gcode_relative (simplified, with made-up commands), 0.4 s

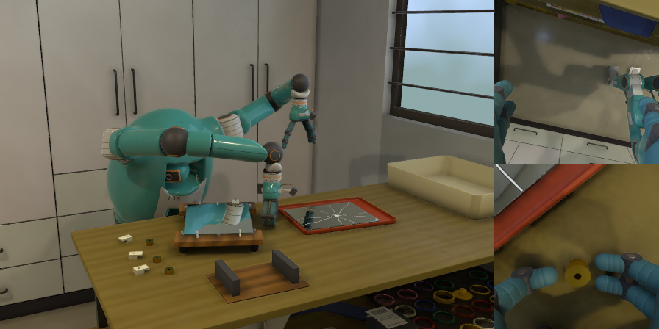R 558 72 2, 1 0 -100, 63 -78 1, 34, tips 0 -26 130, 12 25 131, -12 25 131. L 270 450 171, -1 0 -100, 0 -100 0, 126, tips 0 75 145, 12 -74 147, -12 -74 147. Base. Camera 1829 -1001 640, -77 59 -26, 61 79 0

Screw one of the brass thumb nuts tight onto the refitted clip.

T1 G91 G1 X0.0 Y0.0 Z0.0 A0.0 B0.0 C0.0 S21.8
T1 M100 (thumb) 0.0 9.6 -4.0
T1 M100 (index) 0.0 -7.4 -2.9
T1 M100 (middle) 0.0 -7.4 -2.9
